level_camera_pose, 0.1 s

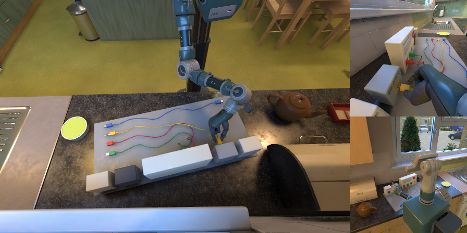R 182 704 243, 12 78 -62, -99 2 -16, 2, tips 12 35 123, 15 60 126, 7 45 63, -10 43 56, -22 42 51. Base. Camera 769, -2 89 46, 100 3 0
R546676311512578438401502484002t500500500i500500500m500500500r500500500l500500500 B500500500

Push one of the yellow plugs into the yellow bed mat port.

R547676308512577438401504486000t507538480i509458475l500500501
